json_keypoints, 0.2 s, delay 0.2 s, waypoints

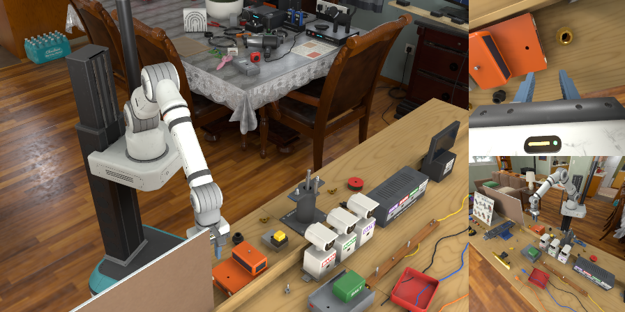R 545 -387 111, -1 0 -100, -55 -84 0, 41. Base. Camera 1039 -1200 1127, -37 73 -57, 90 44 -1
{"arm": {"points": [545.9, -387.9, 231.1, 561.6, -362.0, 111.1, 528.6, -412.7, 111.1]}, "base": [0.0, 0.0, 0.000]}

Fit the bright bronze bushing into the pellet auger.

{"arm": {"points": [545.3, -439.2, 183.1, 561.8, -413.8, 63.1, 528.5, -464.3, 63.1]}}
